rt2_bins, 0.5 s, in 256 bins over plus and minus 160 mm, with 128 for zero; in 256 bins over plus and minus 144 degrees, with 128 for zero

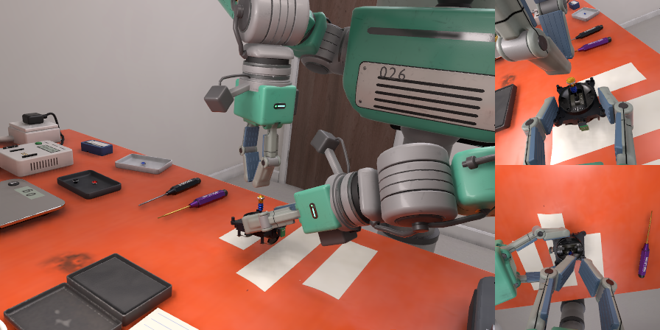R 540 -88 116, 0 0 -100, -32 -95 0, 9. L 540 -63 60, -3 -86 -51, -99 8 -7, 57. Base. Camera 961 223 310, -75 -58 -32, -63 77 7

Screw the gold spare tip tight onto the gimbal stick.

0 106 58 153 128 128 128 202 124 155 112 132 118 132 148 128 128 128
